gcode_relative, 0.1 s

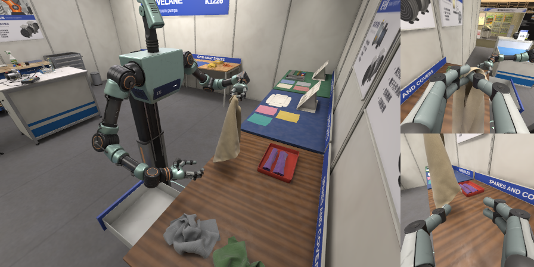R 452 -191 1076, 46 87 -21, 89 -46 0, 59, tips 0 -39 146, 12 37 147, -12 38 146. L 484 179 1328, 25 -95 -19, -97 -25 0, 0, tips 0 7 145, 12 -2 146, -12 -3 146. Base. Camera 835 -740 1716, -46 70 -55, 84 54 -2

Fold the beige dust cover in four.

T1 G91 G1 X0.0 Y0.0 Z0.0 A0.0 B0.0 C0.0 S59.3
T2 G91 G1 X3.4 Y8.0 Z-9.9 A0.6 B0.2 C0.0 S0.0
